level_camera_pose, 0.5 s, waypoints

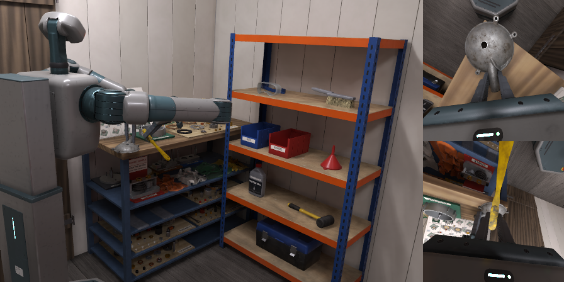R -312 500 1798, -60 71 36, -51 0 -86, 21. L -434 582 1941, 0 100 0, -100 0 7, 26. Base. Camera 1470, 1 28 96, 100 -4 0
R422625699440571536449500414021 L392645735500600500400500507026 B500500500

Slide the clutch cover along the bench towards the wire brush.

R422625699440571536449500414000 L401645731500600500421500562015
